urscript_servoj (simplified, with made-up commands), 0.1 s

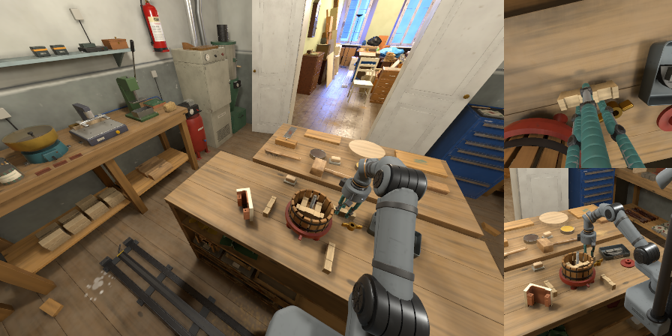R joints 3 -9 53 74 -16 61 -40, 674 46 30, 1 0 -100, 51 -86 0, 38. Torso joints 769. Base. Camera 14 209 761, 66 36 -66, 48 -88 0
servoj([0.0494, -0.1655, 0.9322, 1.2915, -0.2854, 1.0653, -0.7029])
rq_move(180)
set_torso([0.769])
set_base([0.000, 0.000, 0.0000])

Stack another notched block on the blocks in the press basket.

servoj([0.0493, -0.1655, 0.9018, 1.2894, -0.2974, 1.1033, -0.7145])
rq_move(198)
